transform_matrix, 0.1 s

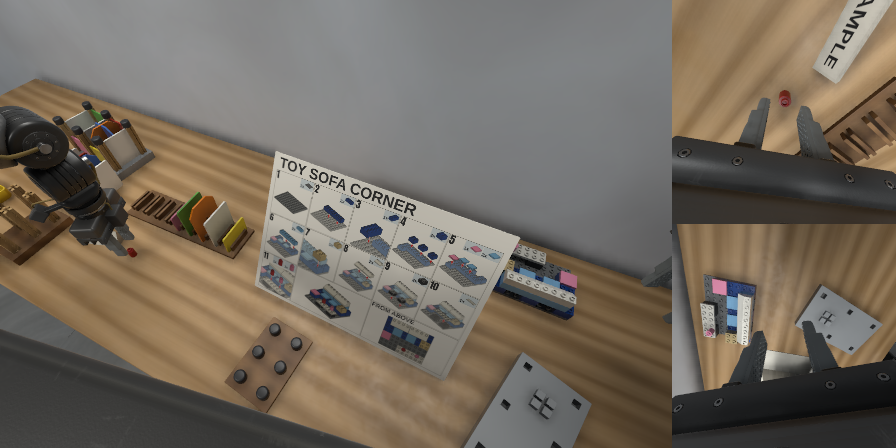R 419 -359 242, 0 0 -100, -97 -22 0, 42. L 397 583 48, 0 0 -100, 95 31 0, 32. Base. Head 15 52. Camera 123 20 644, 60 16 -79, 26 -97 0
right matrix: 0.223 -0.975 0.000 0.419 -0.975 -0.223 0.002 -0.359 -0.001 -0.001 -1.000 0.242; gripper: 0.042
left matrix: -0.312 0.950 -0.001 0.397 0.950 0.312 -0.001 0.583 0.000 -0.001 -1.000 0.048; gripper: 0.032
base: 0.000 0.000 0.000
head: 0.261 0.907

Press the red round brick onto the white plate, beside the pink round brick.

right matrix: 0.223 -0.975 0.000 0.419 -0.975 -0.223 0.002 -0.359 -0.002 -0.001 -1.000 0.242
left matrix: -0.311 0.950 -0.002 0.398 0.950 0.311 0.000 0.583 0.000 -0.002 -1.000 0.030
